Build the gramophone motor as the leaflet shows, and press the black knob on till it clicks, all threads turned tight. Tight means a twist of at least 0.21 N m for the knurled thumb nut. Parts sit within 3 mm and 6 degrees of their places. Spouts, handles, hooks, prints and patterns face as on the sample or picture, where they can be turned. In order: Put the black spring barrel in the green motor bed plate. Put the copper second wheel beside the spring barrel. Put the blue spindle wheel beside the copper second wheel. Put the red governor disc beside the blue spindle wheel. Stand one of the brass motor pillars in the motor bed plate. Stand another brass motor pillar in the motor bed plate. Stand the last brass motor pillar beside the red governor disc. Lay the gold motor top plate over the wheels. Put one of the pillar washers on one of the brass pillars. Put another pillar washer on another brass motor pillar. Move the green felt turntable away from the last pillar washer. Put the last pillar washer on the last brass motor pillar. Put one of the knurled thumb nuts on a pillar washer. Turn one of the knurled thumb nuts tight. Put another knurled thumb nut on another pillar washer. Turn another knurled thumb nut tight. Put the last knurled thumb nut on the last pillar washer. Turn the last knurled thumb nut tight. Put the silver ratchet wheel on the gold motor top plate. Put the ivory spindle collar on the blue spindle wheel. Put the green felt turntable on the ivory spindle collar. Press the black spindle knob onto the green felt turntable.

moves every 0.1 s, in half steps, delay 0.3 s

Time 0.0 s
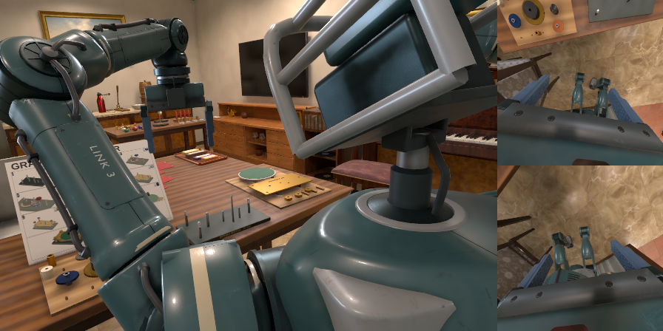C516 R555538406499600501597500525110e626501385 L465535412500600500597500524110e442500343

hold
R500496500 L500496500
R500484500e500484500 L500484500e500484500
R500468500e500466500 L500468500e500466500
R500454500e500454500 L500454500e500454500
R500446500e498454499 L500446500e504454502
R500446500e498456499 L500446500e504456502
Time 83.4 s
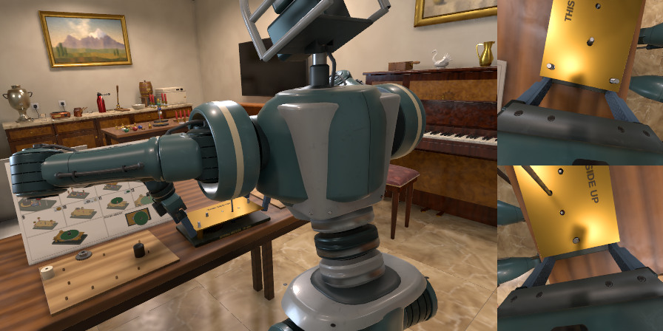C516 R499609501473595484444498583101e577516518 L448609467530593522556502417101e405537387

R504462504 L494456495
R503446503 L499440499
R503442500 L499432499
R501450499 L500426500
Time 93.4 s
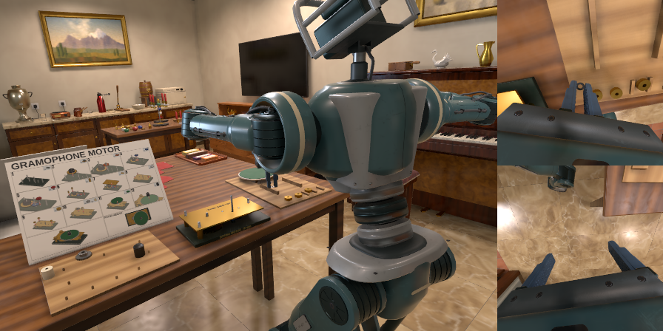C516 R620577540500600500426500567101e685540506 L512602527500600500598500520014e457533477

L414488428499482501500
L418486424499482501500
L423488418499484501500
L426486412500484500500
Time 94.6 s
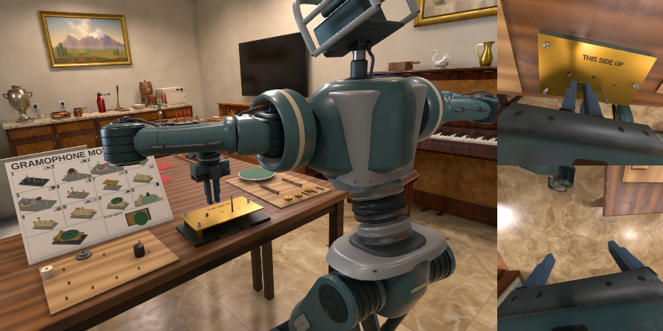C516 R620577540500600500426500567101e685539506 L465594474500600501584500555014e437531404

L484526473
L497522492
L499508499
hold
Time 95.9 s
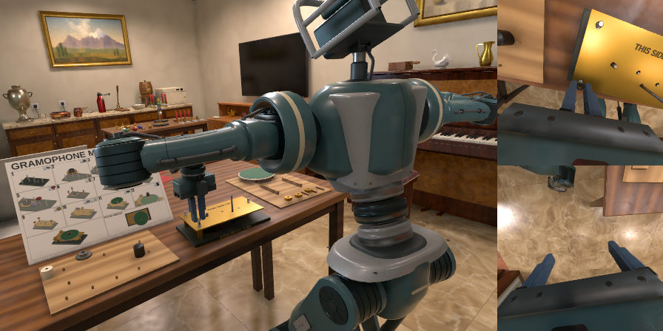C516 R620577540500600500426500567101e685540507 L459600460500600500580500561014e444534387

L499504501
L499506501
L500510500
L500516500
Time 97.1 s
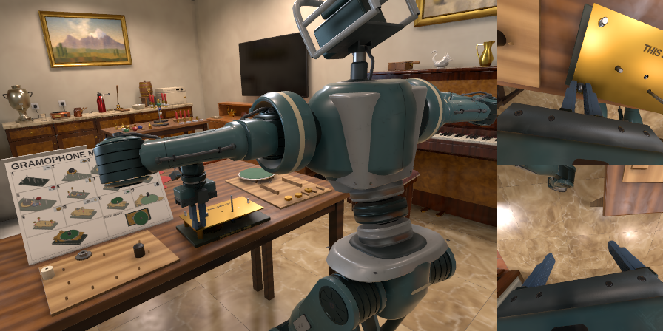C516 R620577540500600500426500567101e685540507 L459605460500600500580500561014e443534388

R429520525499428501460 L500498500
R421522528499416501460 L501488501
R419524530501412501460e437440576 L500470503
R418524528501408501461e429444573 L496444496500496500500
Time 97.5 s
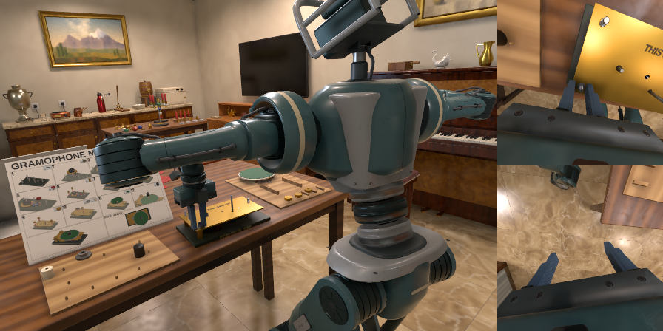C516 R612580543500600500409500542078e680531517 L459605459500600500580500561025e444534387

R424522528500410503500e431456562 L491424489499492499500
R428522527499408501500 L488414484499490499500e516508476
R432520525500410503500 L488416484500490500500e513508479
R433518523500408503500 L488434486500492500500e508508488
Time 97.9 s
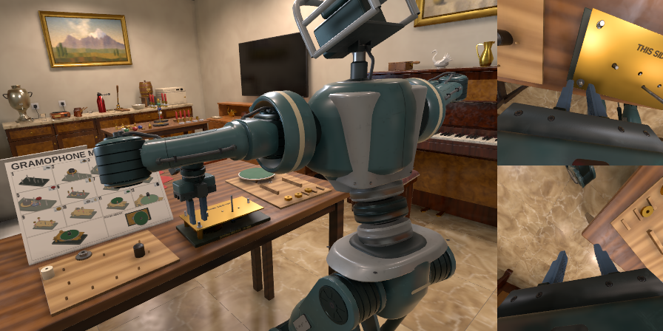C516 R595585549501600500402501480042e666520532 L459596459500600500578500562025e445534384

R436516523501410501500 L492458490
R439518520500408500500 L496480496499498499500
R442516520499408501500
R446516518499408501500e446500524
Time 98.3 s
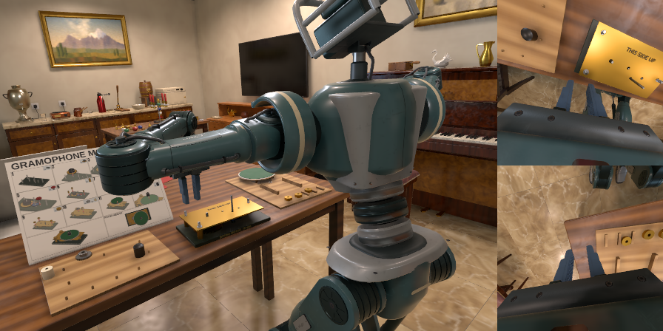C516 R581589554500600500435500424025e651516541 L456581456500600500575500567025e447536382

R449514518500408503500e450498520
R449514518500408503500
R447516520500408500500
R443518521500408500500
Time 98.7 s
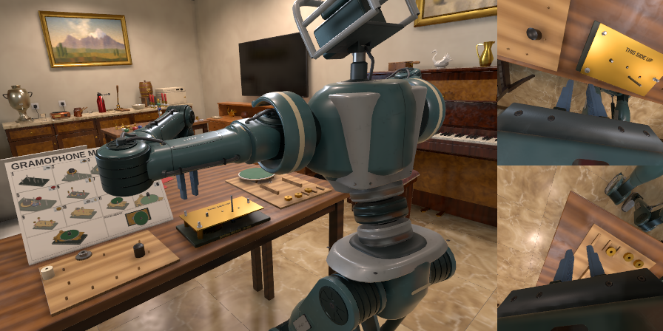C516 R569593558500600500496500400025e639517547 L456579456500600500574500567025e447535382

R437518522500408500500 L500500500
R435518522499410501500
R433520523499408501500e433514509
R429522525500408503500
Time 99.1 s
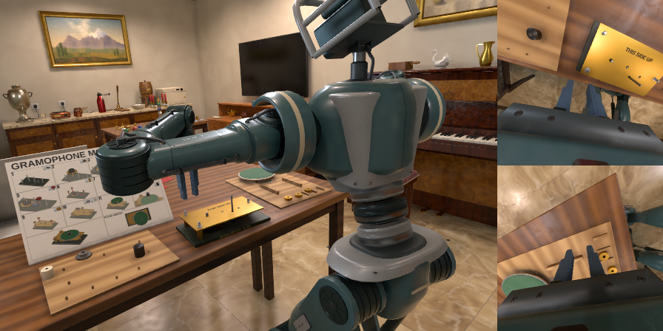C516 R557596562500600500559499419025e627520551 L456579456500600500574500567025e447535382

R425522527501408501500
R422522527500408500500
R419522527500408500500
R418524528500410503500
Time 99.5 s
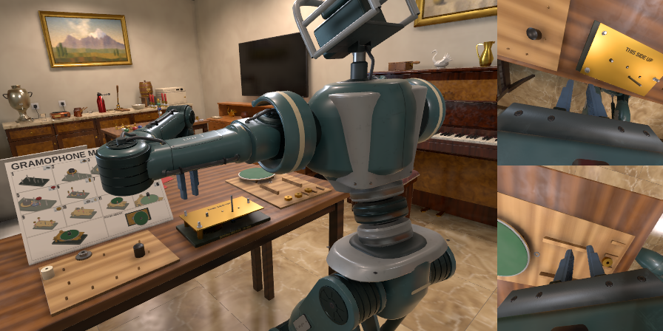C516 R543600567500600500596500472025e611524552 L456579455500600500574500567025e447535382

R421524528500416503500
R439518520501434501500
R458512514500454500500
R479504508501474501500
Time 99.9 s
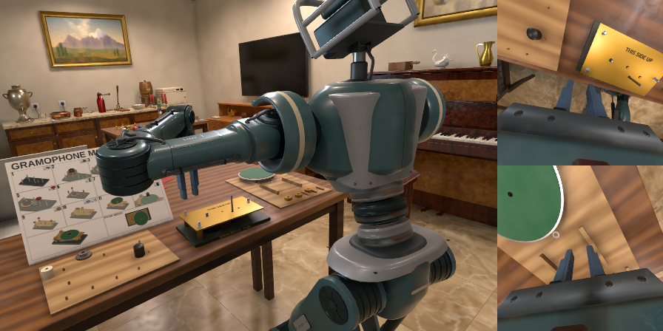C516 R526605573500600500593500536025e593532550 L456579456500600500574500567025e447535382

hold
R500500503
hold
hold
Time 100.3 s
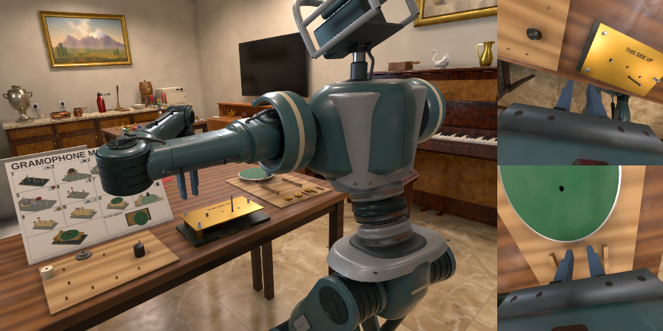C516 R518608575500600500579500561025e586535548 L456579456500600500574500567025e447535382

R499506501
R496512502
R495518503
R493518502
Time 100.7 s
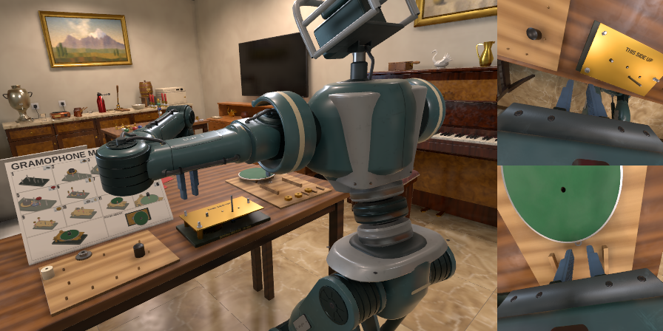C516 R518608575500600500579500561025e586535548 L456579456500600500574500567025e447535382

R496522502
R497524500
R499524501
R500520500
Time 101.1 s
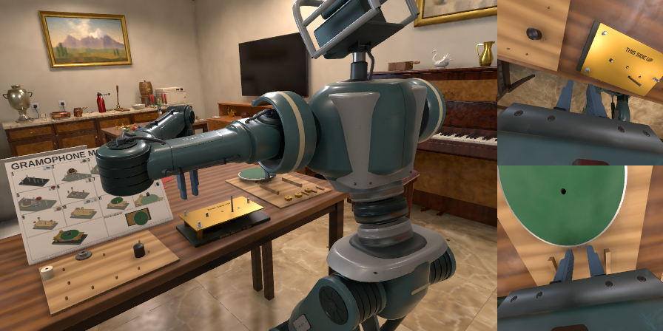C516 R517611576500600500579500561025e584538547 L456579456500600500574500567025e447535382

R500516500
R500512500
hold
hold
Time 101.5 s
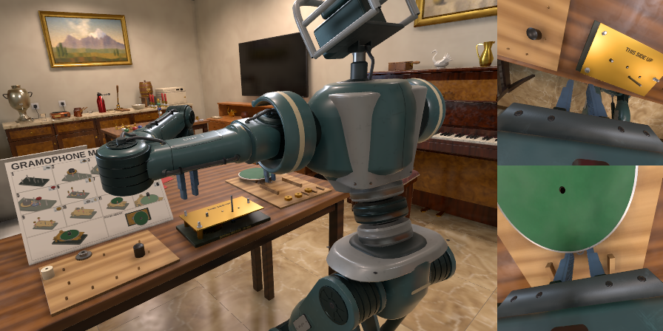C516 R517616576500600500579500561025e583540546 L456579456500600500574500567025e447535382

hold
R500506500499500499497
hold
R500506500500500500497
hold
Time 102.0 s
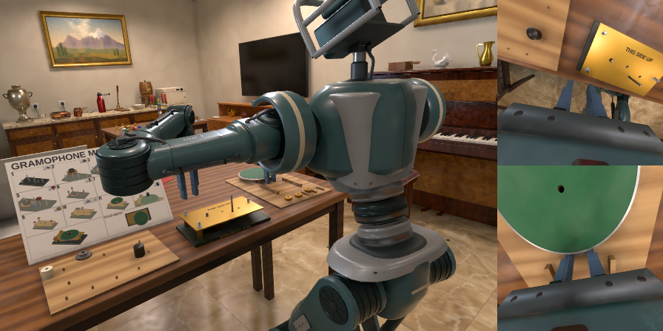C516 R517616576499600500579500561025e583540546 L456579455500600500574500567025e447535382

R500506500500500500497
hold
R500506500499500499497
hold
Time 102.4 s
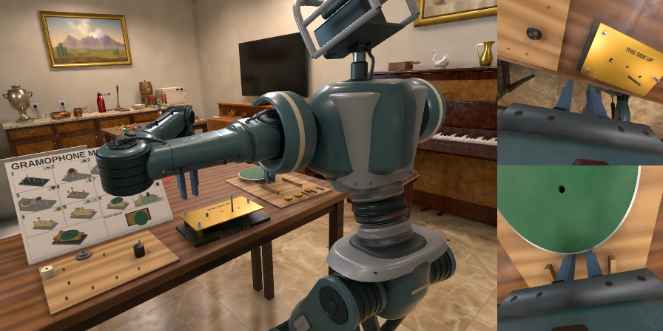C516 R517616576499600500579500561018e583540546 L456579455500600500574500567025e447535382

R500506500500500500497
hold
hold
hold
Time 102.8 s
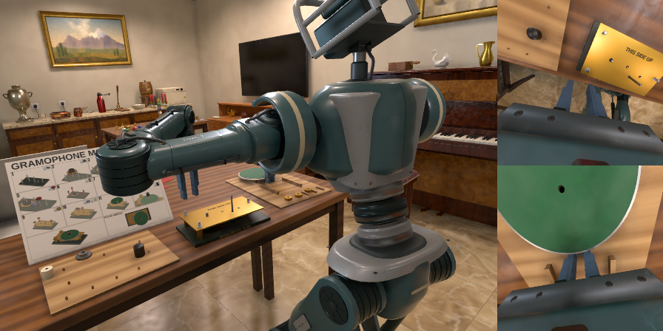C516 R517616576500600500579500561015e583541546 L456579455500600500574500567025e447535382

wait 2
R500492500
R500478494
R491464474500498500500
R483460447500496500500
R476466425499492499500e499464501
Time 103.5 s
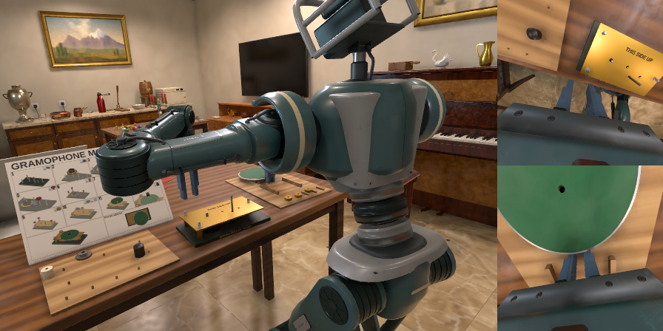C516 R517615576500600500579500561014e584539546 L456579456500600500574500567025e447535382

R471474409499490499500
R469478403500490500500
R468478404500492500500
R468478404500492500500
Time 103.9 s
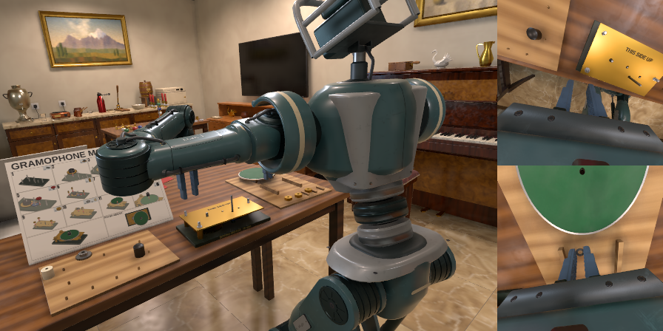C516 R513608564500600500577500564014e584533547 L456579456500600500574500567025e447536382

R469480405500490500500
R469480403499490499500
R469478405499490499500
R469478405500490500500
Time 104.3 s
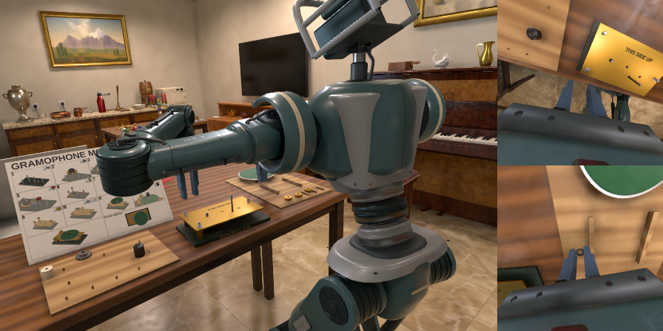C516 R506603543500600500572500569014e579529544 L456579456500600500574500567025e447536382

R468478404500490500500
R468478404500492500500
R469480405500492500500
R471486409500490500500
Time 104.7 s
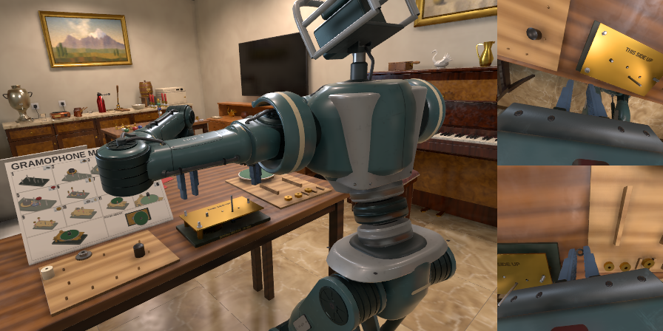C516 R500599523500600500567500574014e570526539 L456579456500600500574500567025e447536382

R474494421500492500500
R483510450500496500500
R492522479
R498520496
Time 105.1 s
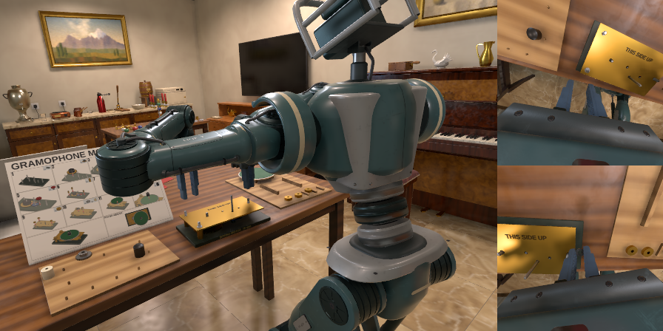C516 R494595504500600500562500578014e561524531 L456579456500600500574500567025e447536382

R499508499
hold
hold
R508504497
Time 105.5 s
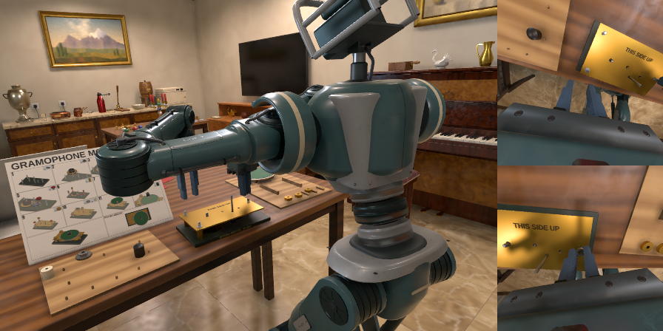C516 R492598499500600500561500579014e559526529 L456579456500600500574500567025e447536382

R514508494
R511510494
R503510497
R500510500
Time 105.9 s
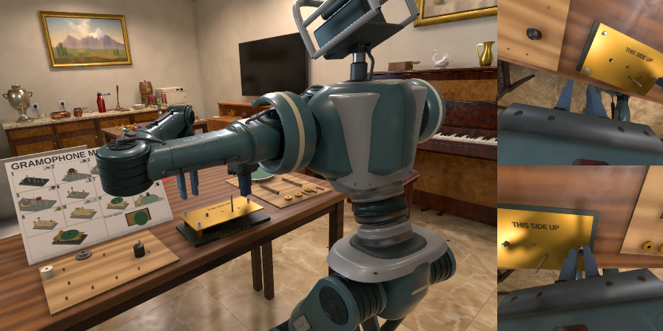C516 R493599498500600500561500579014e559526530 L456579456500600500574500567025e447536382

R500508500
R500506500
R500506500
R500506500
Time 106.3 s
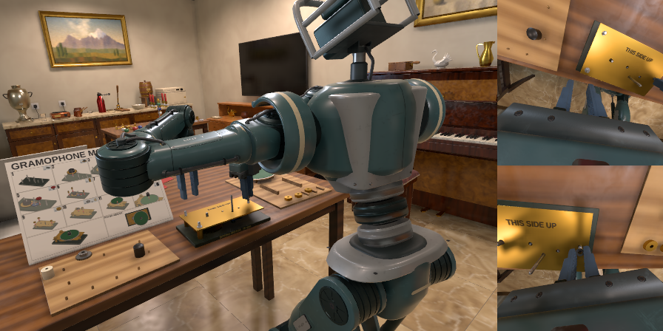C516 R494601498500600500561500579014e559527530 L456579456500600500574500567025e447536382

R500506500
R500510500
R500514500
R500516500
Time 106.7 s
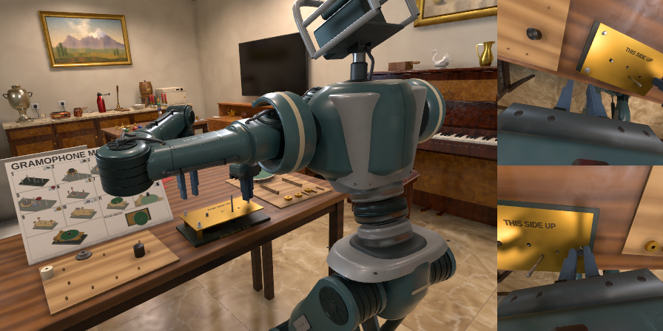C516 R494602498500600500561500579014e559528530 L456579456500600500574500567025e447536382

R500514500
hold
R500504500
hold
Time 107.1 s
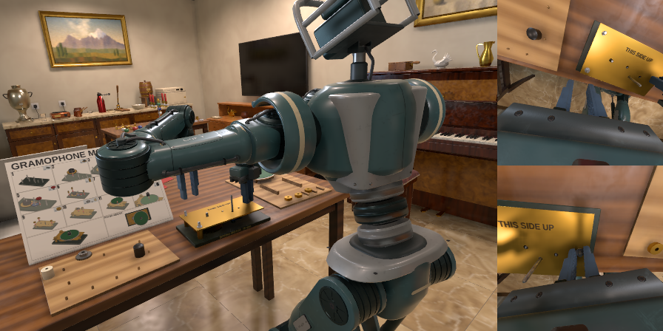C516 R494605498500600500561500579014e559529530 L456579456500600500574500567025e447536382

hold
R499500499
R499500499500500500511
hold
hold
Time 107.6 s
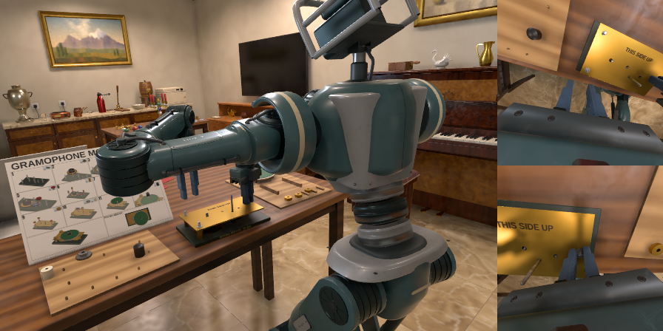C516 R494605498500600500561500579014e559530530 L456579456500600500574500567025e447536382

hold
hold
R500490500
R500476500
R501456501
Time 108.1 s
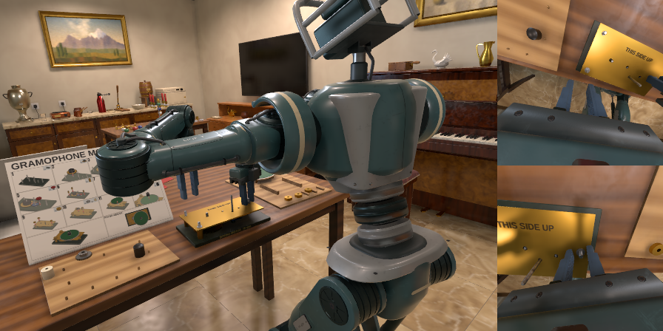C516 R494605498500600500561500579025e559530530 L456579456500600500574500567025e447536382

R501446501
R500452500
R500466500
R500484500
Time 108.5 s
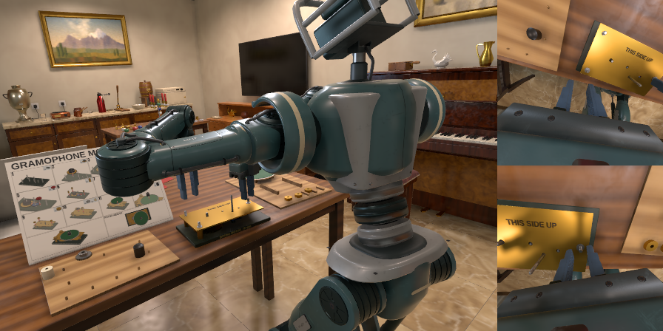C516 R494598498500600500561500579025e560526530 L456579456500600500574500567025e447536382

R500494500
hold
hold
B501499502
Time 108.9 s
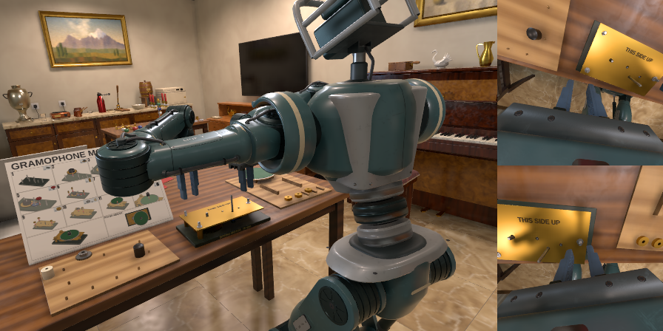C516 R494593498500600500561500579025e560523530 L456579456500600500574500567025e447536382

B502494507
B505486514
B508478521
B511472527
B513468532
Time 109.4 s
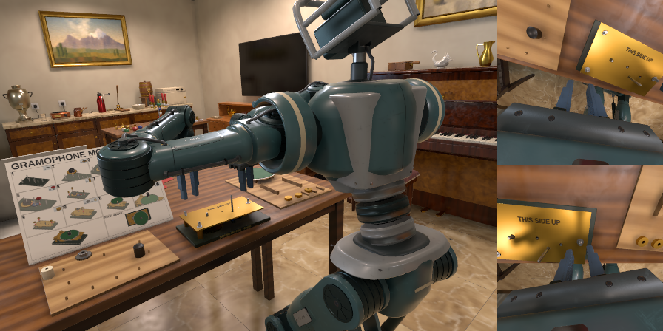C516 R494593498500600500560500580025e560523532 L457579455501600500573500568025e450536381

B513467534
B513467534
B512469532
B511472528
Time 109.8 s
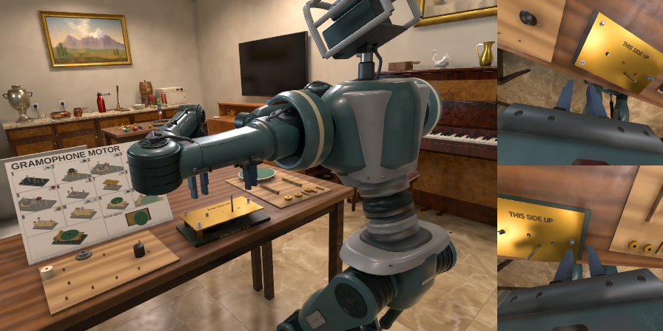C516 R498593502500600500553500585025e561523541 L465579456500600500567500575025e464536381

B509478523
B507484517
B504491509
hold
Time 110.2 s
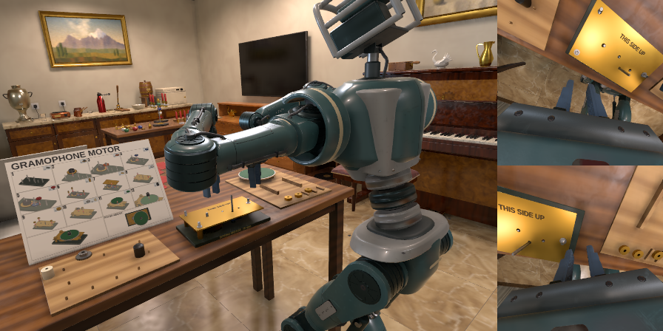C516 R502593505500600500545500589025e560523550 L472579457500600500560500580025e477536383

hold
hold
R503500515497508500540 L501502514500496500540
R508502534497518500540 L504506532500490497540
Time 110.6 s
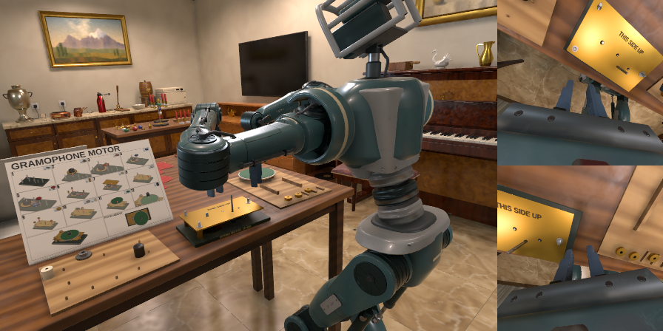C516 R502593506500600500544500590025e560523552 L473579457500600500559500581025e480536383

R512504561494532499540 L506510560501482494540
R515506581490544500540 L509514580500476493540
R518506599487554499540 L511516596499470491540
R520506605487558499540 L511516603500468490538
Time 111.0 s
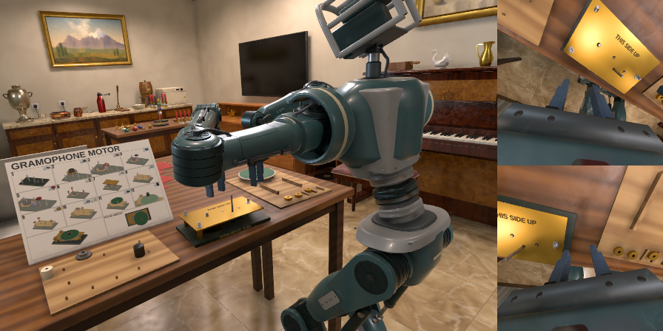C516 R503593513500600498555501584046e564524556 L474580463502600500553499585049e475534389

R520506605489558498532 L511516603501466492500
R520506605489558498500 L512518605501466492500
R518506603489558498500 L512518605501468492500e472488597
R518504606489558498500 L511516606503468490500e480490594
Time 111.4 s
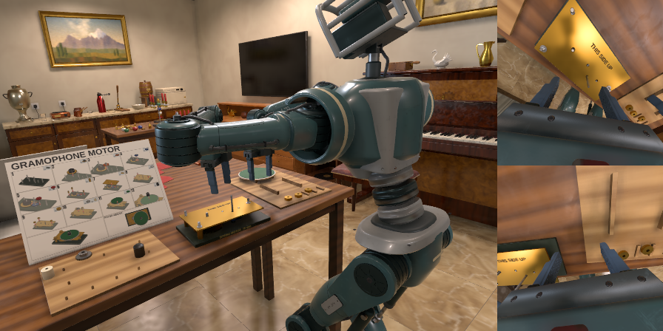C516 R507595534498599489583508555082e576526570 L476584484509600501532497595085e463530409

R518504606487558499500 L508514606503466490500e487496594
R517506609487558499500 L509518607501466492500e492502595
R516506607489558498500 L511518606501468492500e499504597
R518506606488558497500 L511518606501468492500
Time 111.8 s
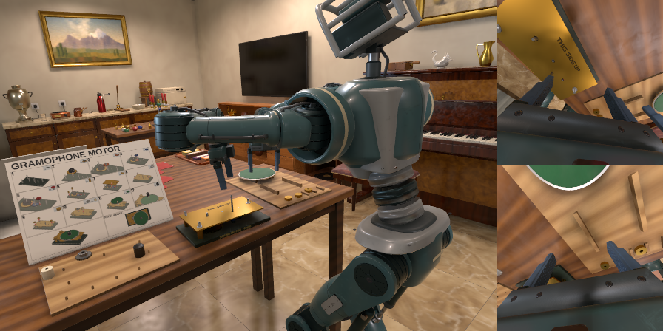C516 R511596556493598482598510515096e588528578 L479587507515599504508495599096e458528430

R516504607489558498500 L509514607502466493500
R516506607489556498500 L508516606502466493500
R516504607489558498500 L508516606501468492500
R516506607487558499500 L508518606503468490500
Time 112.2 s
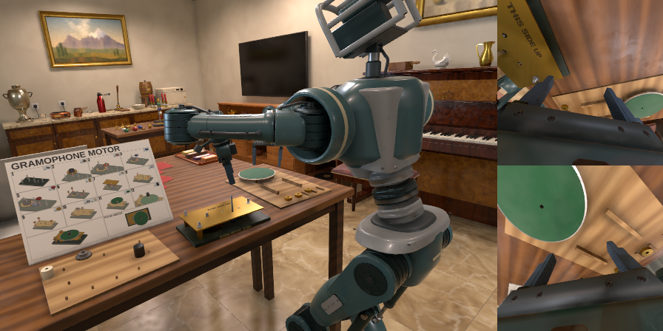C516 R514597579486596477596507472096e596531581 L481591529520598508484495599096e459530450

R514510601490556500500 L508516606503468490500
R513516592490552500500 L507516608501466492500e542514588
R508524559494532499500 L507516608501466492500e551510589
R503530528 L506516607502466493500e558514586
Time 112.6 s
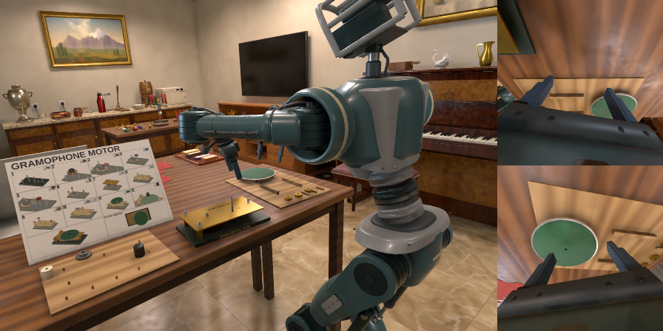C516 R518599601477595477576502435096e598535582 L484594551524596514461496592096e465534469

R499520506 L506520597502468493500e563524583
L504526584501472494500
L502530553500484497500
L499528523
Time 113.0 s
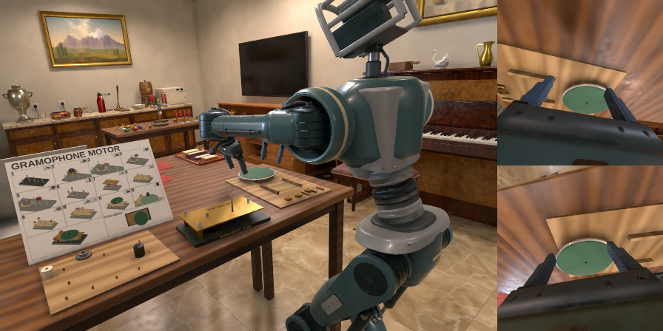C516 R519603610474594477566500425096e595538581 L486598573526594520440500580096e477537488

L495518504
hold
L498500501
hold
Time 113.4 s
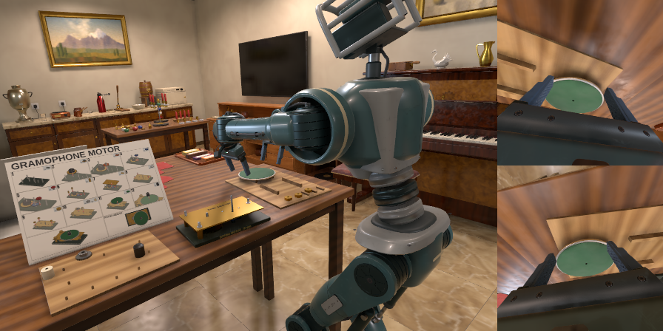C516 R519603610474594478566500425096e595539581 L486604580526594522434501575096e485542495

hold
R500514500 L504510502
R500526500 L510522503
R500536500 L512530503
R499536498 L508530504
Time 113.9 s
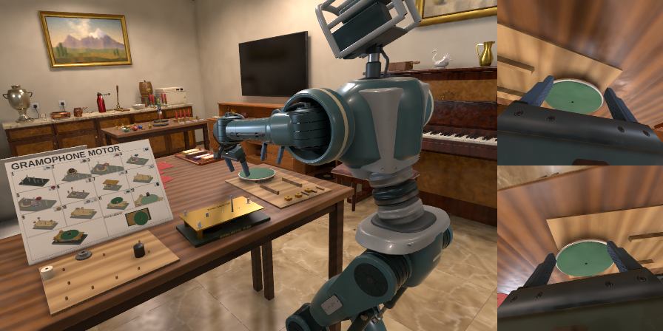C516 R519604610474594478566500425096e595539581 L486604581526594522434500576096e485542495

R499536496 L505530504
R498532497 L505528504
R496522498 L505518504
R495512496 L505508504
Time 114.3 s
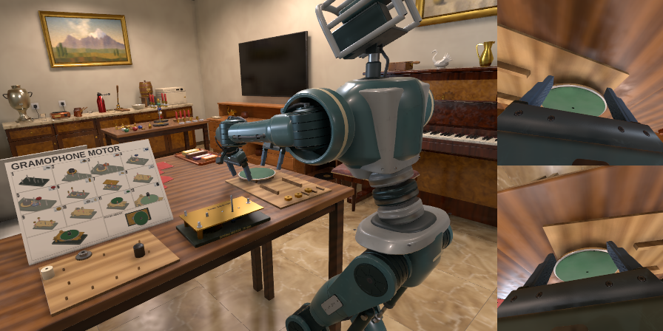C516 R519612609475594478566500425096e594543580 L488611581526594522434501575096e488546497

R494504495 L505502506
R492502493 L508502507
R492502493 L508500507
R494500495 L505500504
